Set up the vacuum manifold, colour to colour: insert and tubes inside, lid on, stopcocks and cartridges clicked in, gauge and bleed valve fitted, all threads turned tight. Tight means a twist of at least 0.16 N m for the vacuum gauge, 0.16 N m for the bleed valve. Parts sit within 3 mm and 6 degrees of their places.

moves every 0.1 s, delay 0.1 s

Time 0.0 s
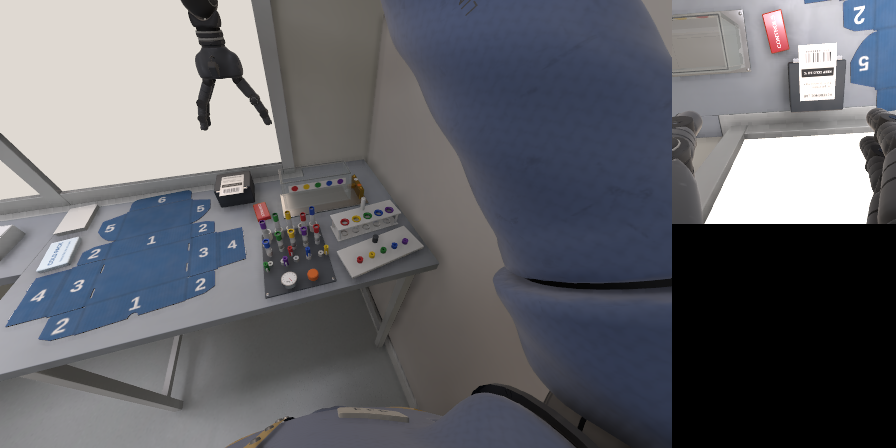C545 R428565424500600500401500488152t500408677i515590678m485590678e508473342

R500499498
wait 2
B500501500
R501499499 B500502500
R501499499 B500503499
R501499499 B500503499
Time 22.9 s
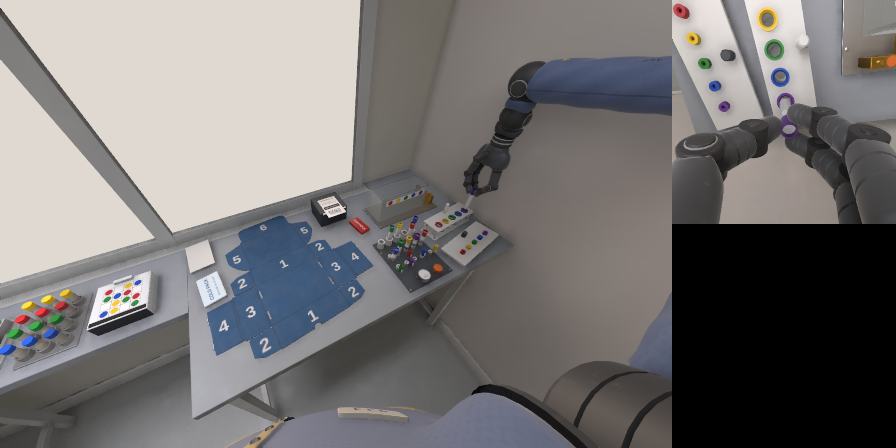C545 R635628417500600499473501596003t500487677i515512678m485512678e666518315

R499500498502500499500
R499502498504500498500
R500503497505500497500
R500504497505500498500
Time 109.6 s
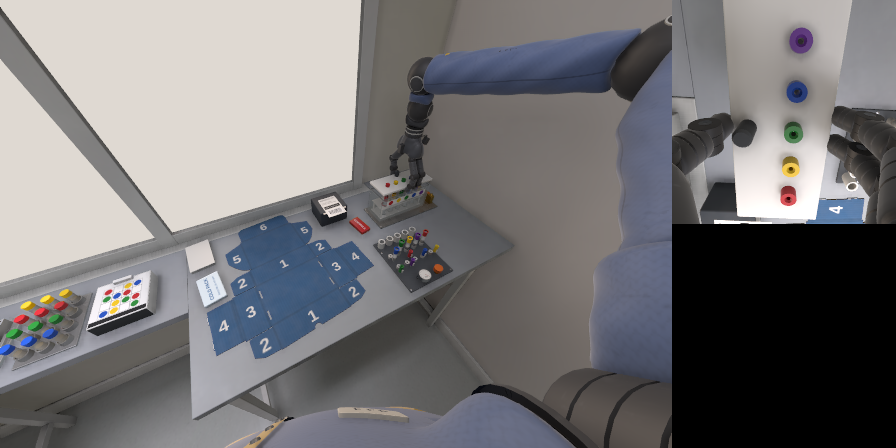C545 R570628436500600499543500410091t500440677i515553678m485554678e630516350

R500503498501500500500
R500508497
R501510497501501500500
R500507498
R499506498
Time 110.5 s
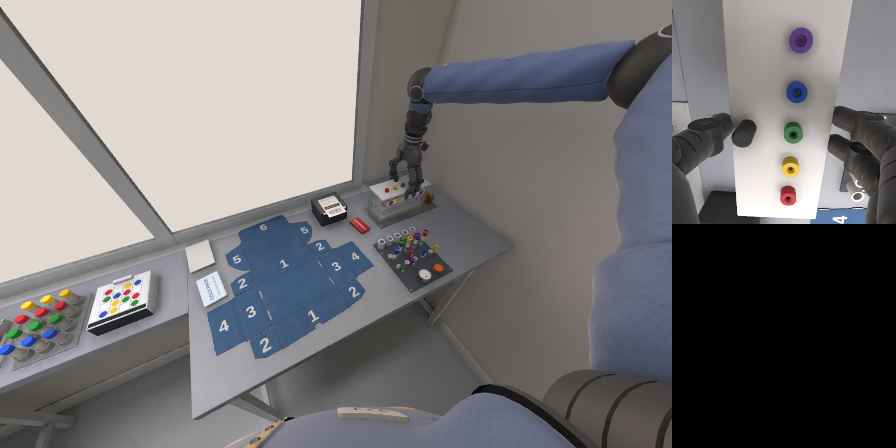C545 R570634436500600501542500409091t500440677i515553678m485554678e632519350

hold
Rt500517499i500486499m500487499
Rt500506500i500495500m500496500
Rt500499500i500501500m500501500
Rt500498500i500502500m500502500
Rt500497500i500503500m500503500
Rt500496500i500504500m500504500
Rt500492500i500512500m500511500
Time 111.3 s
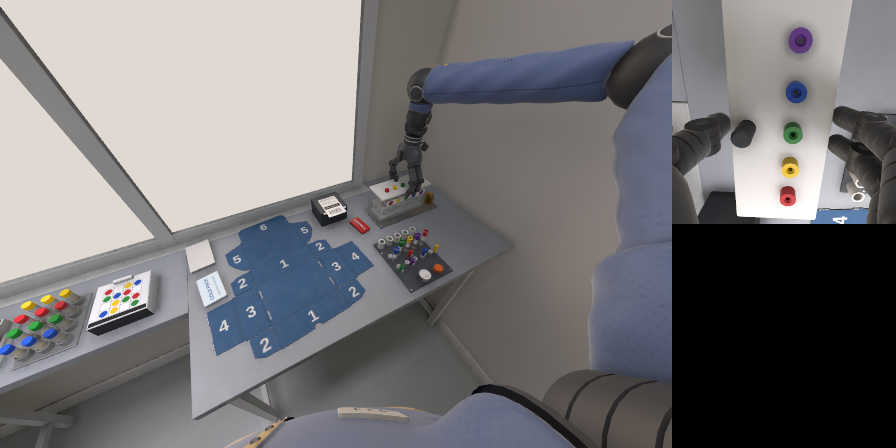C545 R571634436500600501542500409098t500436676i515556678m485556678e632519350

Rt500495500i500510500
Rt500499500
Rt500501500
hold
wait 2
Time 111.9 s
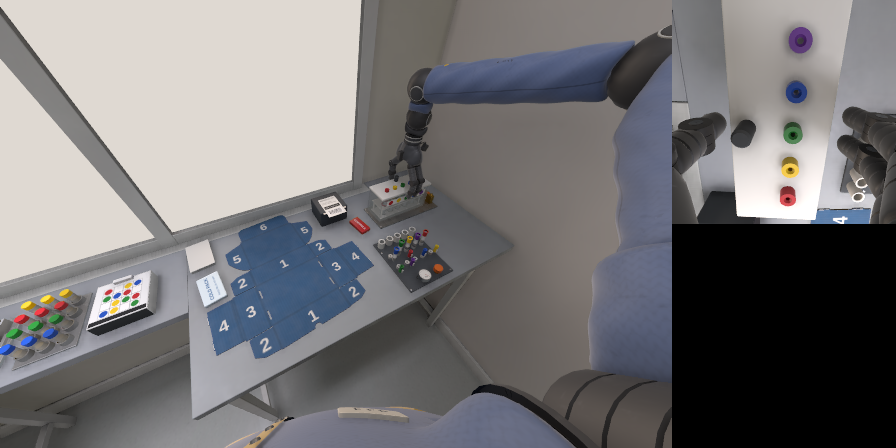C545 R571634436500600501542501409112t500432677i515566678m485566678e632519350

hold
R499491498t500510500i500491500m500491500
R499483498t500513500i500488500m500488500
R499476496500499499500i500488500m500488500e497487498
R498474490500498499500t500506500i500488500m500488500e496478495
R494477475499495499500t500495500i500488500m500488500e502474489
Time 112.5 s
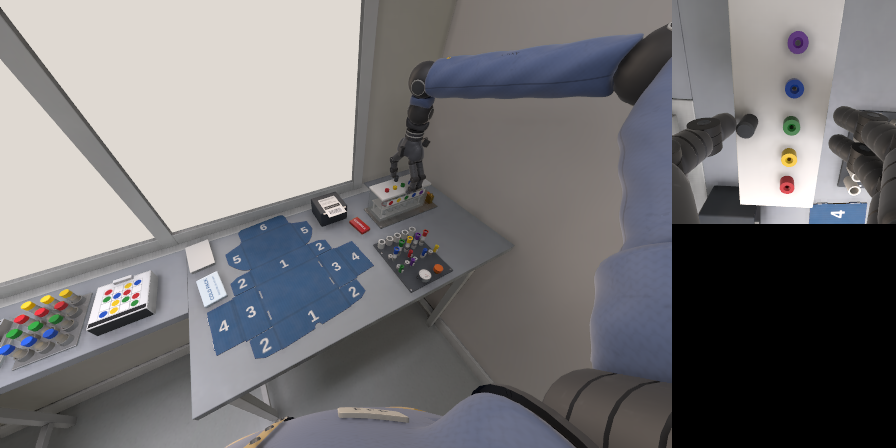C545 R571629435500600501542501409090t500443677i515556678m485556678e632516349

R492485459498492499500t500491500i500488500m500488500e510482486
R491492449498489499500i500488500m500488500
R491498445497488499500i500488500m500488500
R491503444497488499500i500488500m500488500
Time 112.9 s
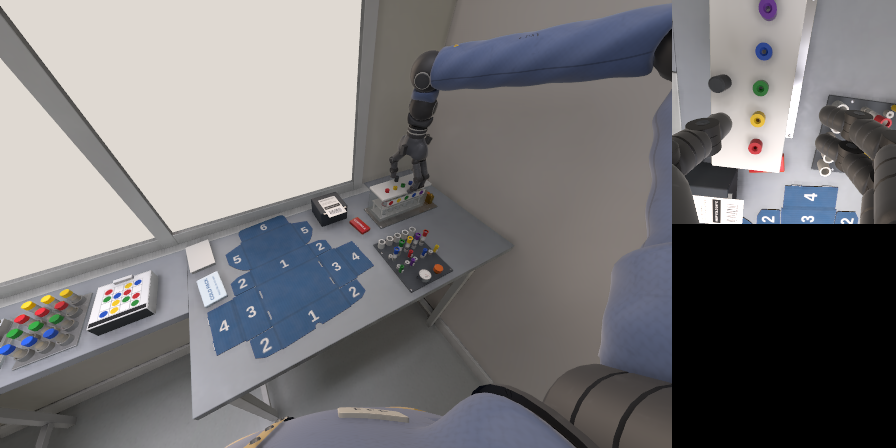C545 R568622421502600500552499415083t500436677i515541678m485542678e636507343

R490505444497488498500i500488500m500488500e513501490
R489507445497488498500i500488500m500488500e511499491
R489508444497489498500i500488500m500488500e510502493
R490511444497489499500t500511500i500498499m500498499e509504494
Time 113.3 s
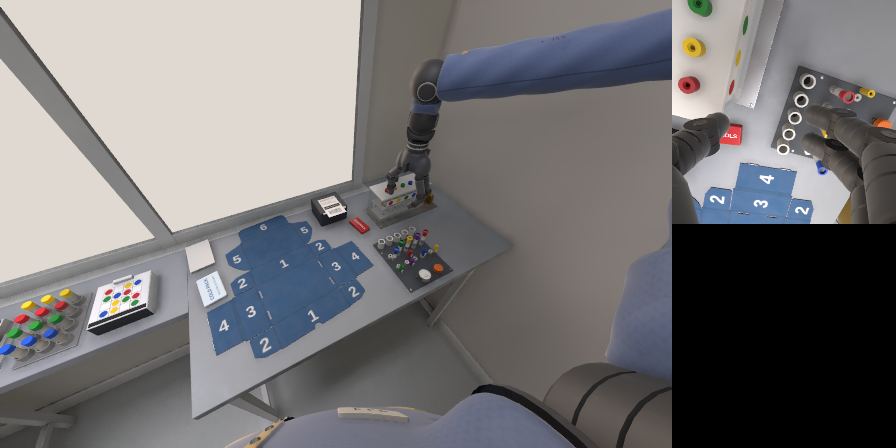C545 R563624398504600498566495425069t500435677i515527678m485527678e642506337

R490513444497488499500t500507500i500497500m500498500
R490516445497488498500t500513500i500497500m500497500
R490518447498489498500t500512500
R490521450498489498500t500512500e499509505
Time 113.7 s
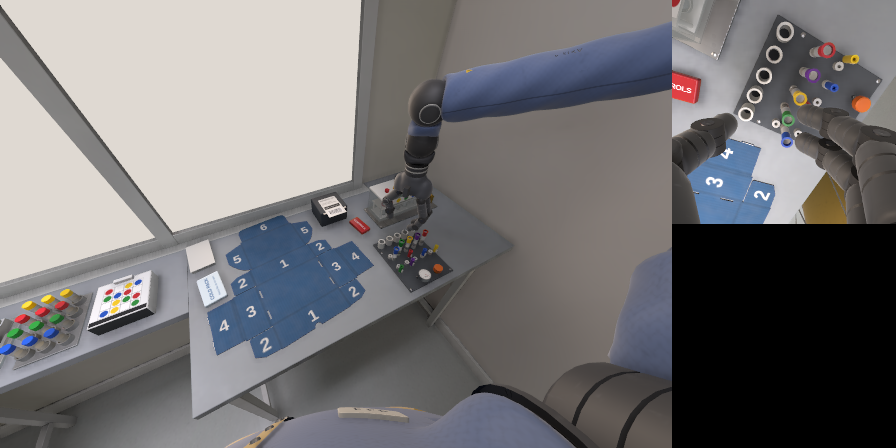C545 R559630376507600496577492437055t500444677i515521678m485522678e644508336

R491524454498490499500t500512500e496511507
R492526462498492499500t500512500e496512509
R495524474498495499500t500512500
R497520485t500512500
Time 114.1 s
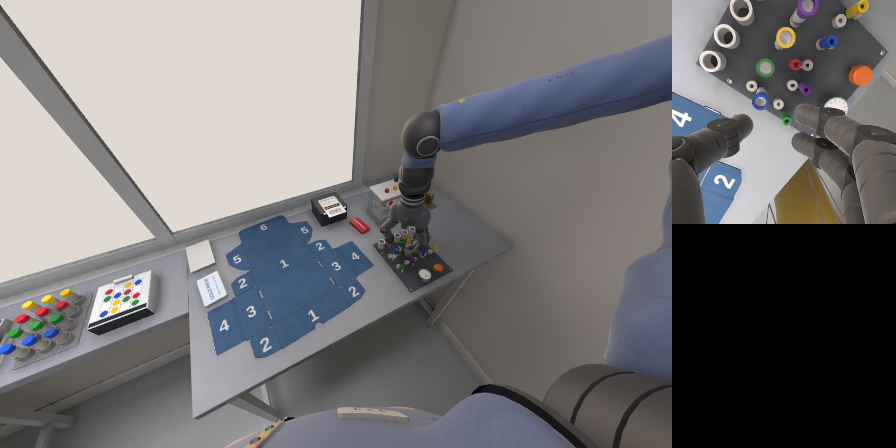C545 R556640357510599495585489449036t500460677i515519678m485519678e642511339

R498514493t500513500
R499506497t500512500
R499501498t500505498i500495499m500495499
R499499498500499500500t500503500i500500501m500499500
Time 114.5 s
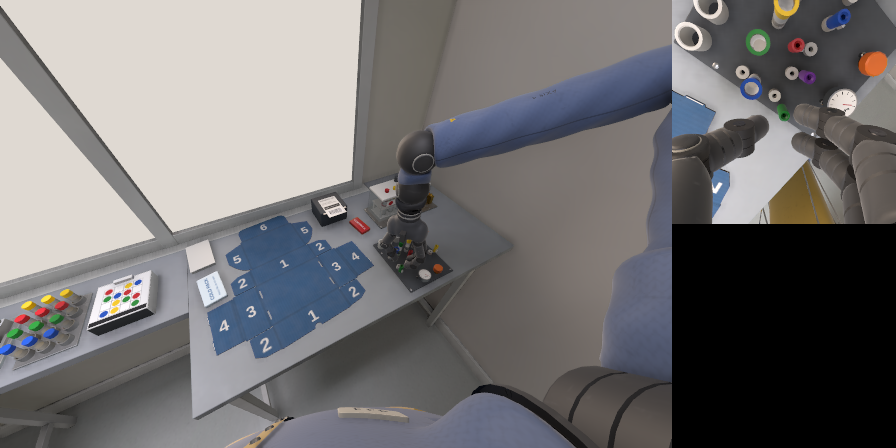C545 R555647353511599494586488451021t500476677i515519678m485519678e641515342

Rt500505498i500497499m500497499
R499498499t500512496i500493497m500494497
R499499500t500501500i500500499m500501500
R499503500t500497502i500504501m500504501
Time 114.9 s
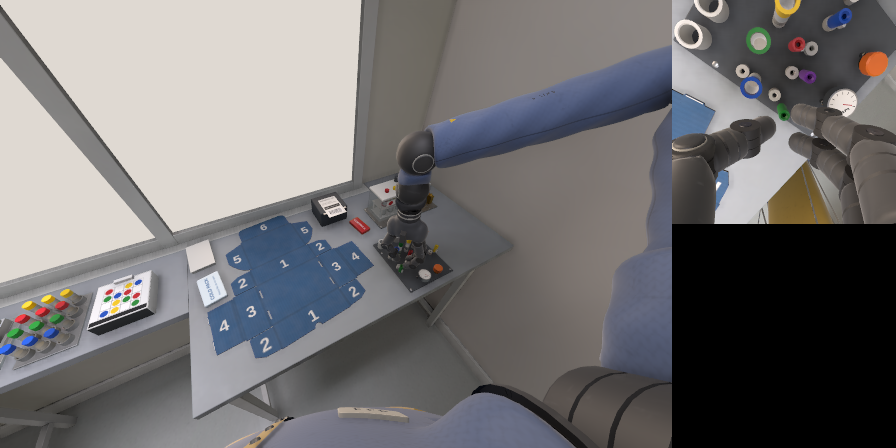C545 R555647353511599494587488452009t500483674i515514677m485515677e641515342

R499508499m500505502
R499514499
R499517500
R499515499e501510503
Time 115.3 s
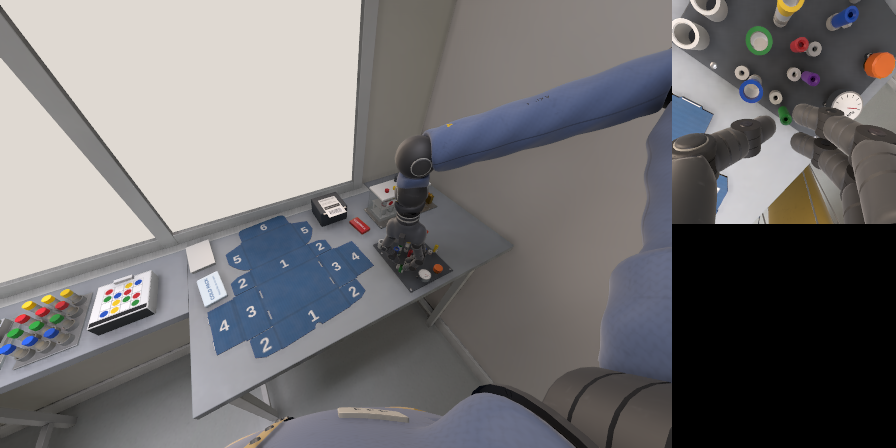C545 R555651353511599494587487452015t500480676i515518678m485518678e640518344

R499510499e502506501
R499503499e503503499
hold
hold
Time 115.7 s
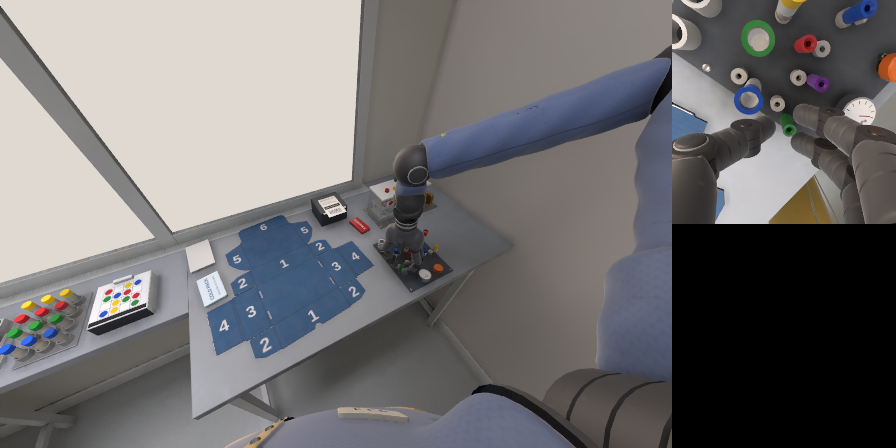C545 R555655353511599494587488452015t500480676i515518678m485518678e639520345

Rt500504500i500496500m500496500
hold
Rt500505500i500496500m500496500
Rt500504500i500496500m500496500
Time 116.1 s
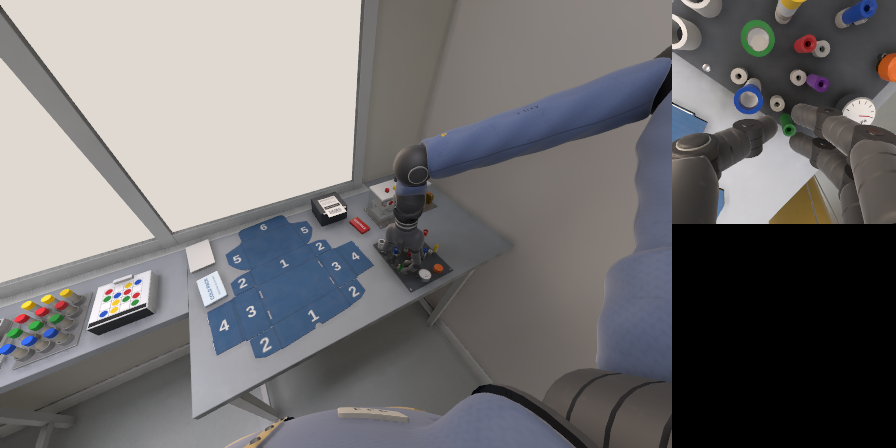C545 R555655354511599494587488452010t500483676i515515678m485516678e639520345

Rt500504500i500496500m500496500
Rt500504500i500496500m500495500
Rt500504500i500496500m500495500
Rt500499500i500496500m500501500
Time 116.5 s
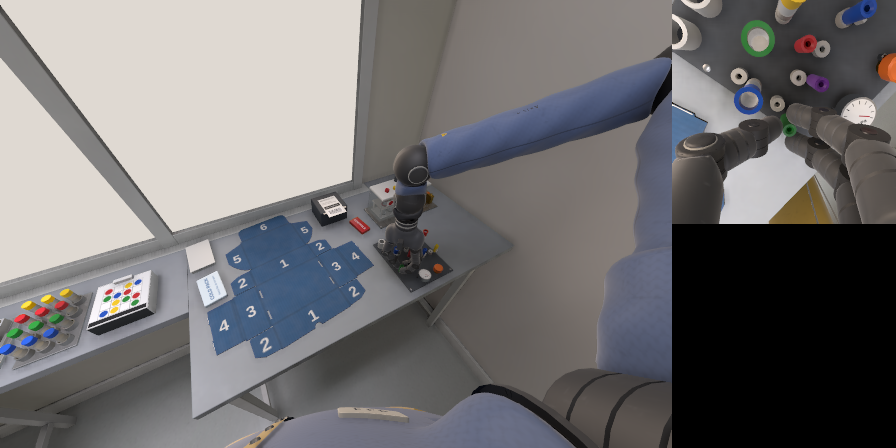C545 R555655354511599494587488452001t500488677i515511678m485512678e640520345

Rt500500499i500501500m500500499
hold
R499495499t500502500i500501500m500498500
R499488499m500498500
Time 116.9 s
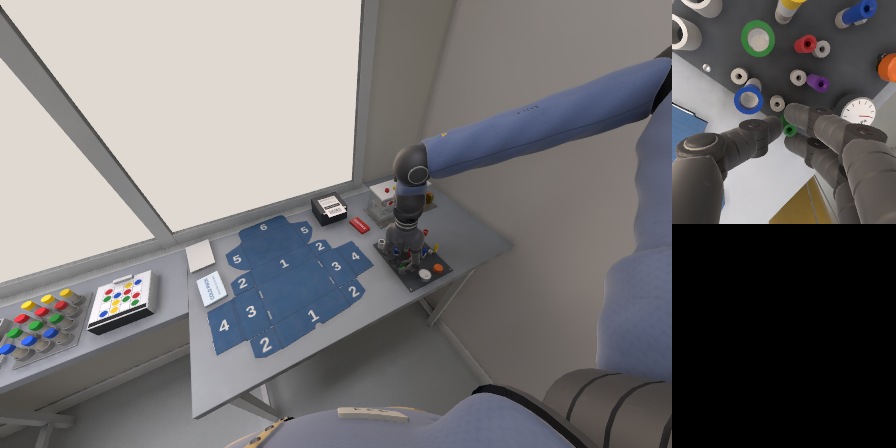C545 R555655354511599494587488452000t500488676i515510678m485511678e640520345

R499476500
R499463502e509480487
R501454508e511474483
R502450517500500500500e508475483
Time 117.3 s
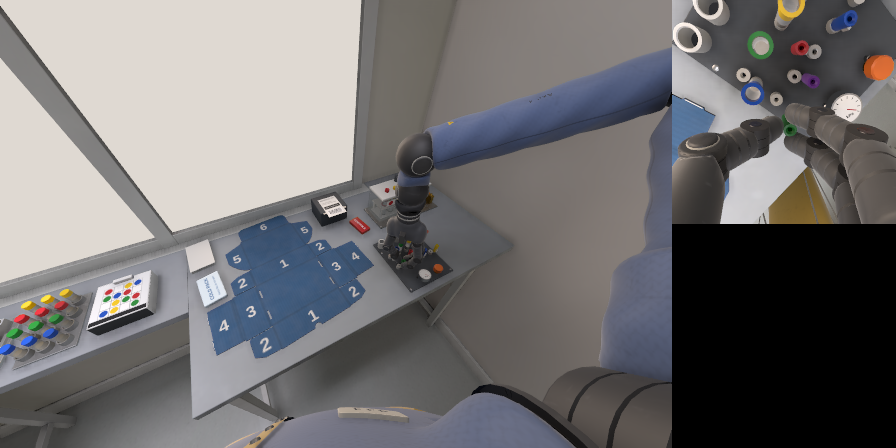C545 R555646354511599494587488452000t500488677i515510678m485511678e641515342

R503453527500499500500e507479485
R505457536e503482489
R506464541499499500500e495476492
R506470546500499500500e489471494
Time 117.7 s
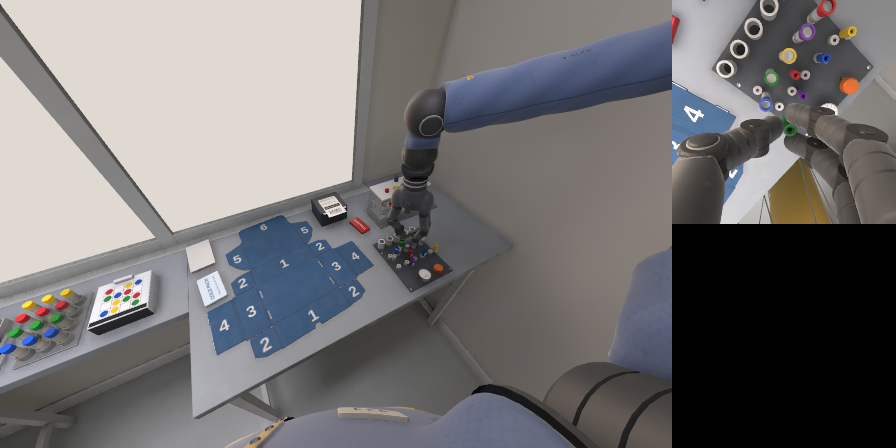C545 R557627365510599495587489452000t500488677i515510678m485511678e643504336

R506474550501498500500e488478498
R507480550501498500500e488491504
R508484552501498500500e487496508
R508488553e486499511
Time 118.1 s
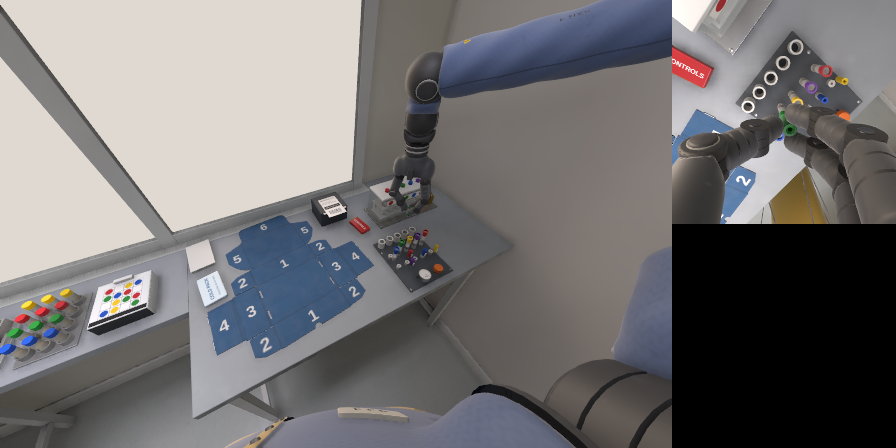C545 R561616386509599494588489454000t500488677i515510678m485511678e638495335

R508491554501498500500e482500514
R508494554e480502516
R507497554502498500500e478504518
R507500552e477506519
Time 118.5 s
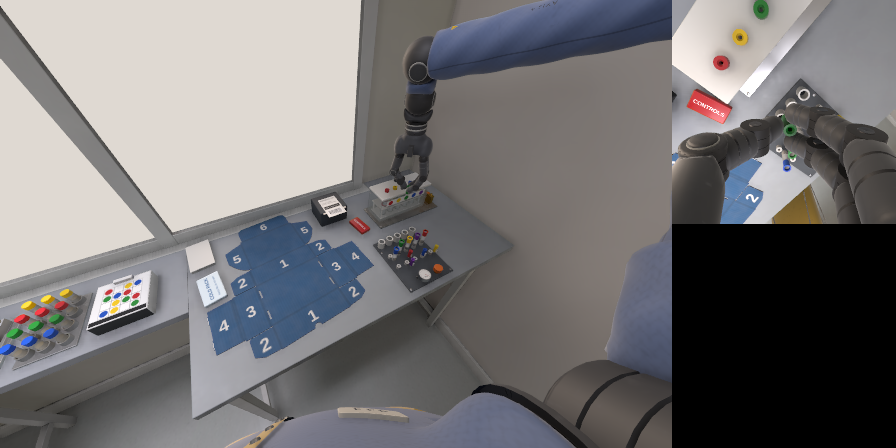C545 R565613409508599494590490457000t500488677i515510678m485511678e630494340

R507502547502498500500e478508518
R506504540e479509517
R504505529
R502505518
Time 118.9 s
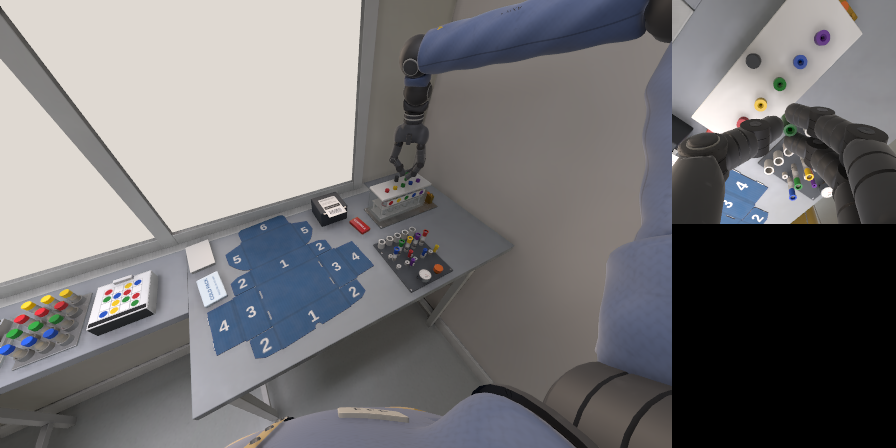C545 R569614429508600495590490459000t500488677i515510678m485511678e621496347

R501504508
hold
hold
hold
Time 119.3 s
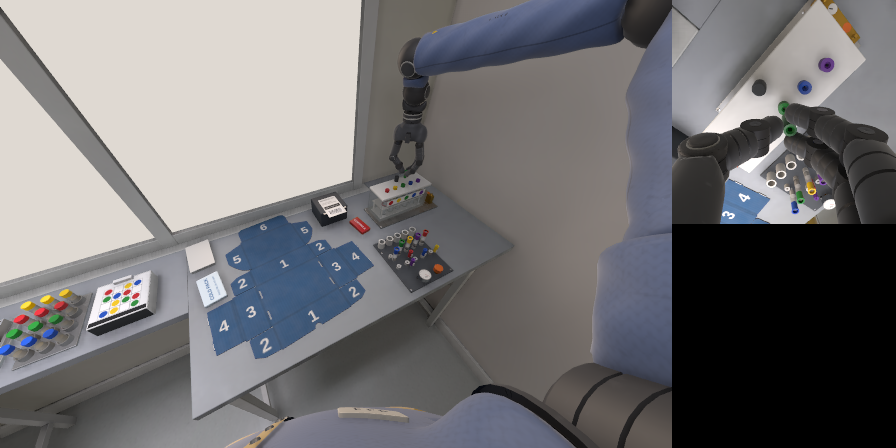C545 R570616435508600495591491459000t500488677i515510678m485511678e619497349

hold
R499504499500499501500
R499509498500499502500
R500512498
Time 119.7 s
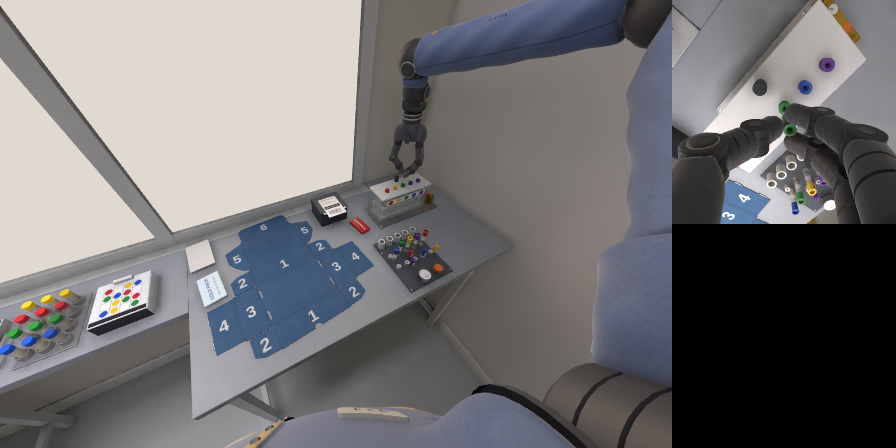C545 R570616435508600496591491459000t500488677i515510678m485511678e619498349

R500511498501500501500
R499509498
R499506498
R499504499
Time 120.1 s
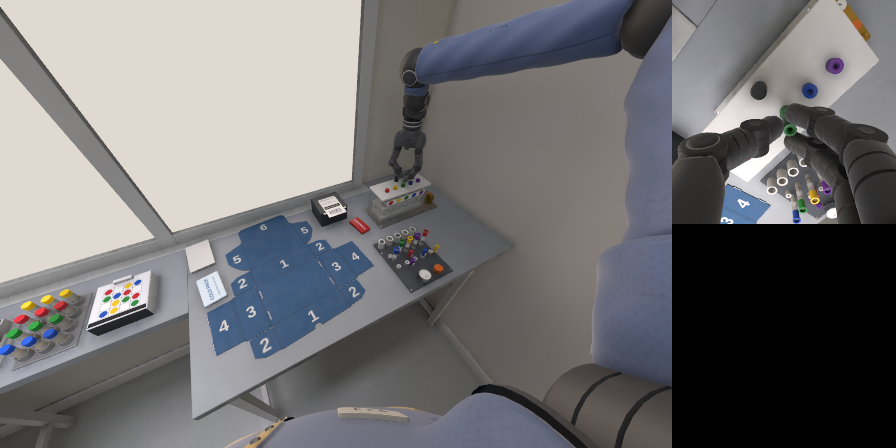C545 R570622434506600496591493459000t500488677i515510678m485511678e621501350

R499503499
hold
hold
hold
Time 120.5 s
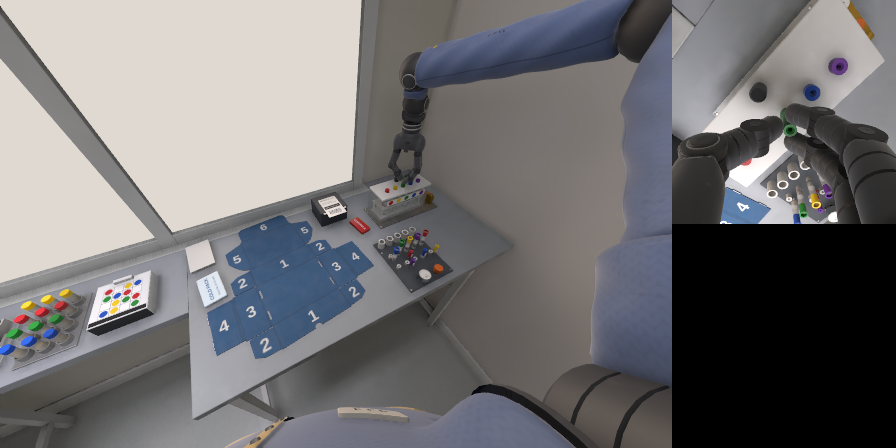C545 R570624435506600496591493459000t500488677i515510678m485511678e621502350

Rm500499500
Rt500497500i500504500m500502500
Rt500493500i500507500m500506500
Rt500492500i500508500m500507500
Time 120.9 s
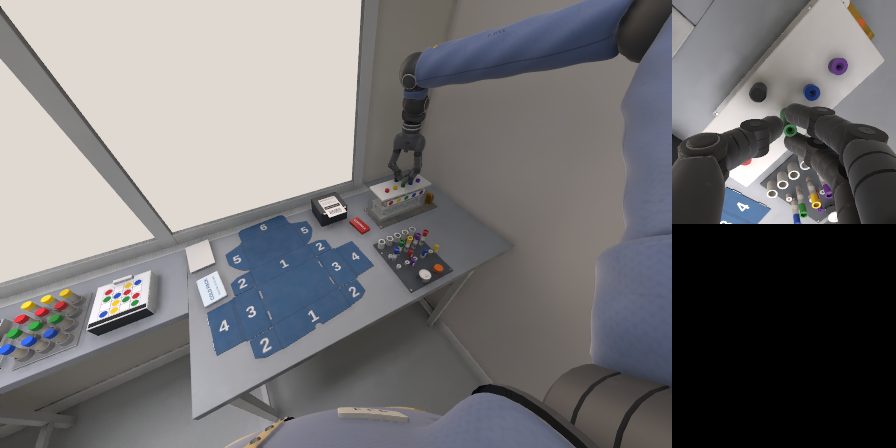C545 R570624435506600496591493459001t500488677i515511678m485511678e621502350

Rm500506500
hold
hold
hold
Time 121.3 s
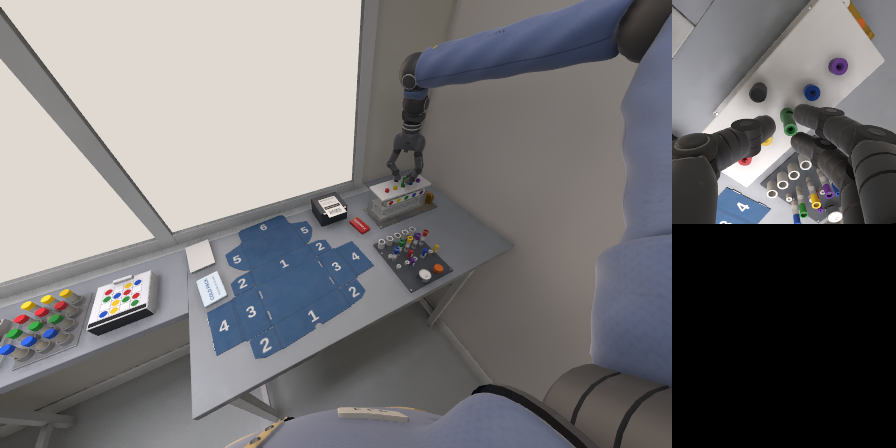C545 R570624435506600496591493459016t500480677i515518678m485518678e621502350

R499494499
R500487499
R504482496501500502500
R513483492502500504500
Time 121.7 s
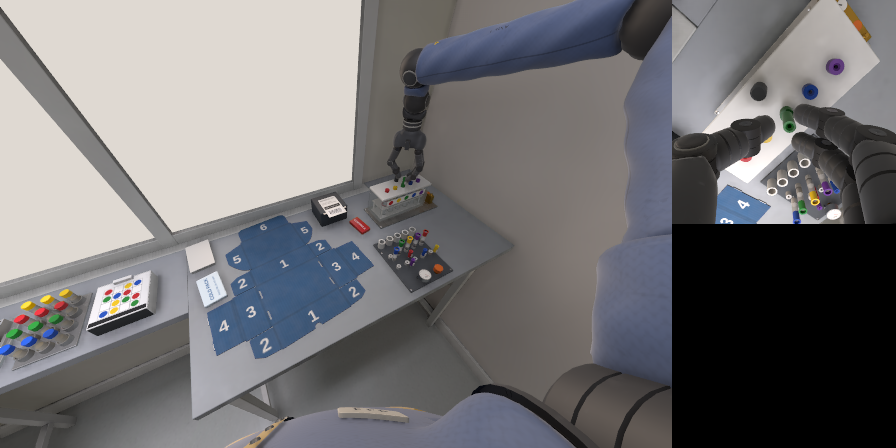C545 R570621435506600497591493459016t500480677i515519678m485519678e621501349

R517489491503500505500
R513498493502500504500
R506505497501500502500
R499510499
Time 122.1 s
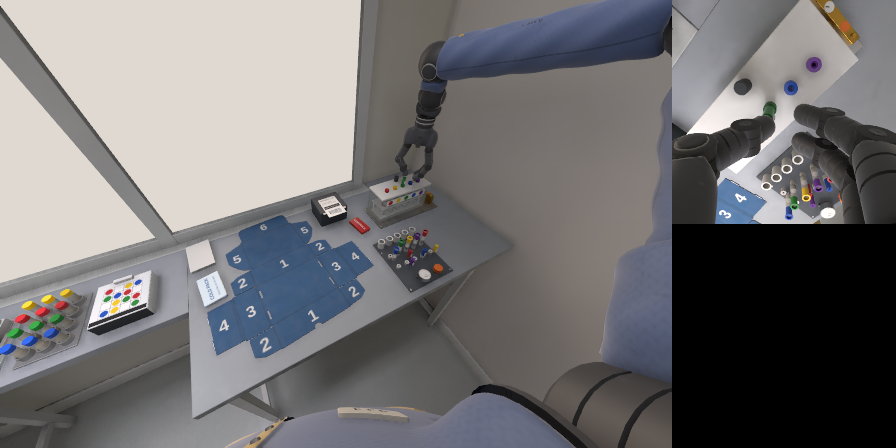C545 R576618432500600500591500459016t500480677i515519678m485519678e631501343

R497512499
R498514499e498507505
R500515498t500496502
R502515498t500494503
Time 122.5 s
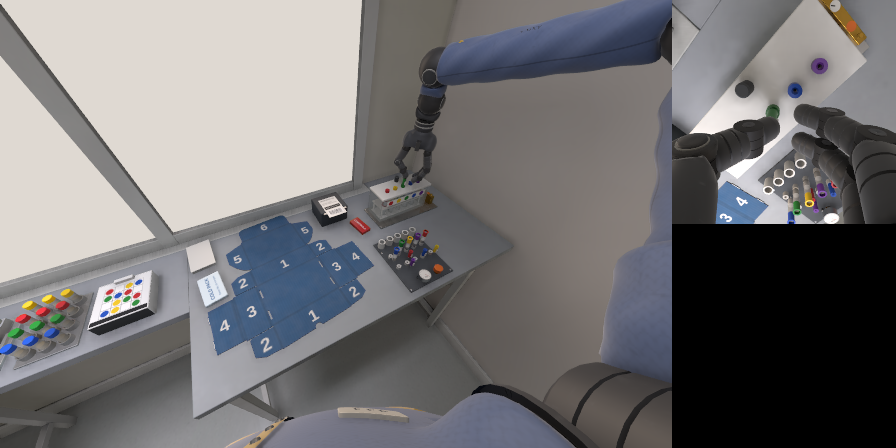C545 R575621433499600501591502459011t500485674i515519678m485519678e633503344

R503510497t500492504
R504500497t500491505
R503487497t500491505
R501473497t500493504
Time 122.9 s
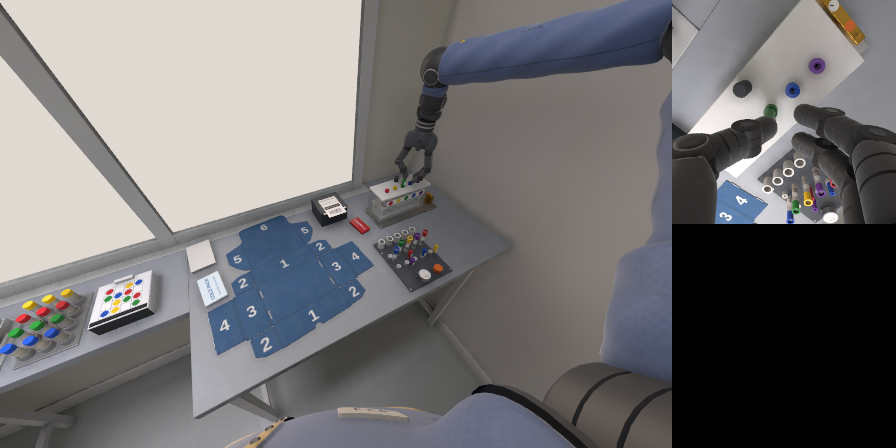C545 R576620433499600500591501459016t500480676i515519678m485519678e633503343

R498469497t500499500
R497480496t500503499
Rt500504498
hold
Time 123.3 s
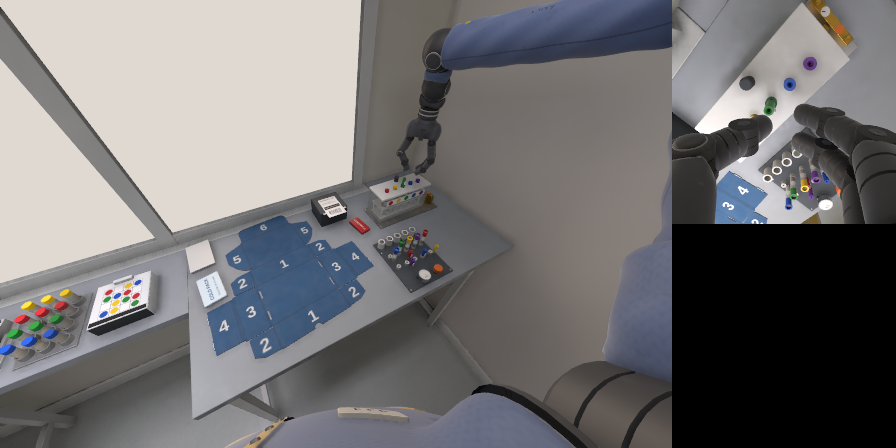C545 R576611432500600500591500459019t500478678i515519678m485519678e632498341

hold
hold
R500498493500498500500
R500498485500495499500
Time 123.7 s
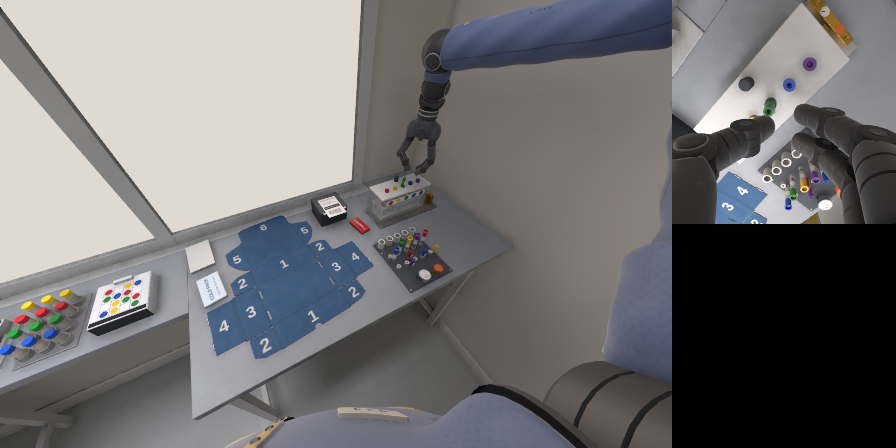C545 R576612432500600500591500460017t500480677i515519678m485519678e632498341

R501503474500490498500e509498492
R501508465500485498500e513499489
R502513459499482498500e517502487
R502516456499482498500e519504487
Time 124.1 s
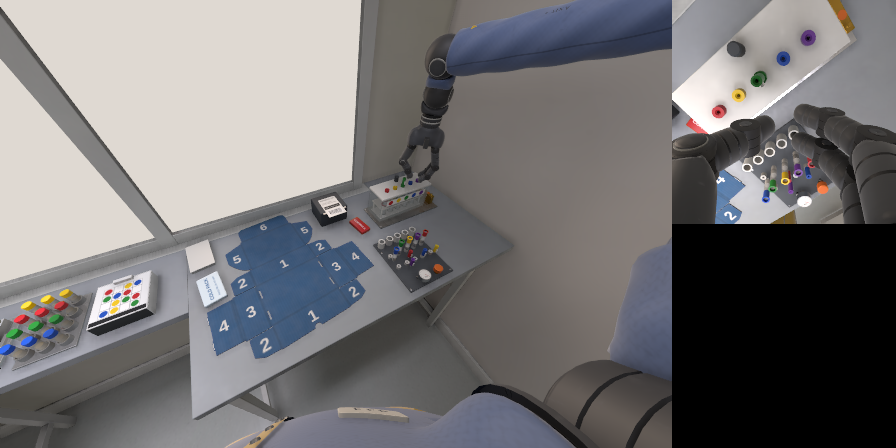C545 R577614421502600500597498476017t500480677i515519678m485519678e636497337

R502518455499482497500
R502519454500481497500
R502519454500481497500
R502521453499480498500e517508488
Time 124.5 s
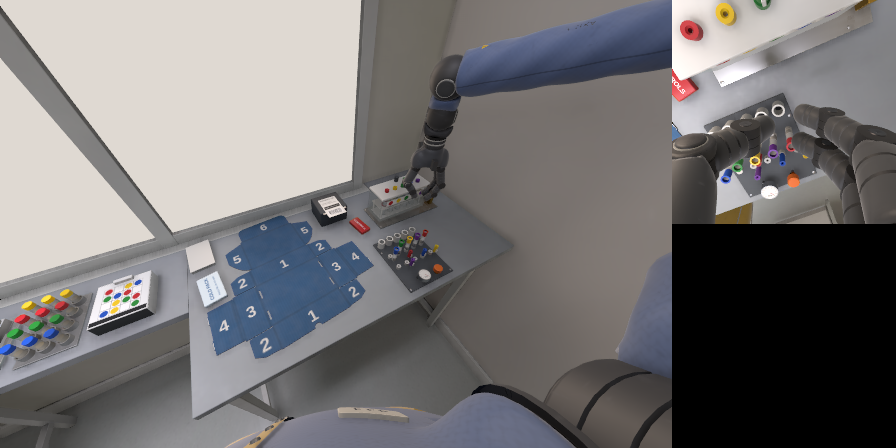C545 R578623402506600501600494503017t500480677i515519678m485519678e644498331

R502522453499480498500
R502524454500481497500e520520491
R502525455501482497500e523530492
R502526457500483498500
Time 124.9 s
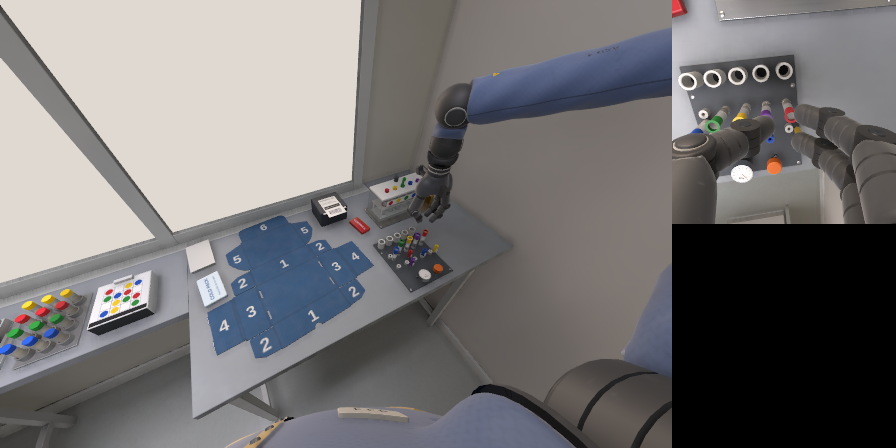C545 R578633383509599504595490531017t500480677i515519678m485519678e652502326

R502526464500485498500
R500523472500488499500
R499518482500493499500
R499513490500497500500e507515499
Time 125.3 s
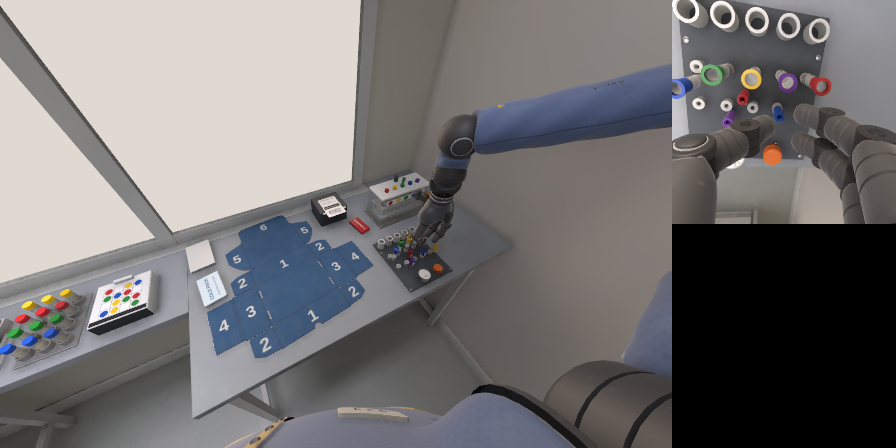C545 R579643370511599506586488549017t500480677i515519678m485519678e657511324

R500506496500499500500e505512499
R500501498e505508498
hold
hold
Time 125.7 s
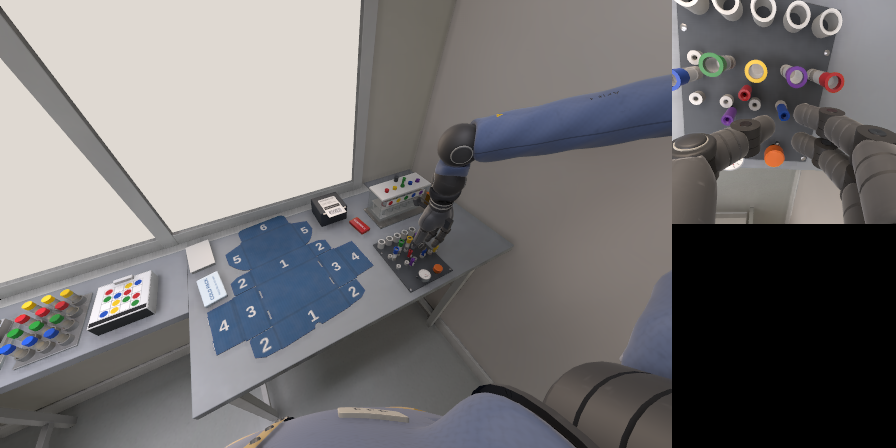C545 R579646368511599507585487551017t500480677i515519678m485519678e658515324

R499503499
R499509499
R499515499
R499517500500500500500e503519504
